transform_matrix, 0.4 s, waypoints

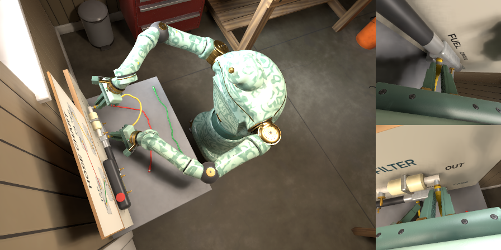R 757 -182 209, 67 0 -74, 0 -100 0, 12. L 753 -75 76, 68 -56 -47, -1 -65 76, 12. Base. Camera 706 325 1134, -27 -27 -93, -89 43 13
right matrix: 0.738 0.003 0.675 0.757 0.003 -1.000 0.000 -0.182 0.675 0.002 -0.738 0.209; gripper: 0.012
left matrix: 0.735 -0.010 0.678 0.753 0.510 -0.651 -0.562 -0.075 0.447 0.759 -0.474 0.076; gripper: 0.012
base: 0.000 0.000 0.000

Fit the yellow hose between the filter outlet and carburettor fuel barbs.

right matrix: 0.741 -0.004 0.672 0.756 -0.004 -1.000 -0.002 -0.180 0.672 -0.002 -0.741 0.210; gripper: 0.028
left matrix: 0.732 -0.004 0.681 0.751 0.513 -0.654 -0.556 -0.074 0.448 0.756 -0.477 0.076; gripper: 0.033
base: -0.001 0.000 0.000
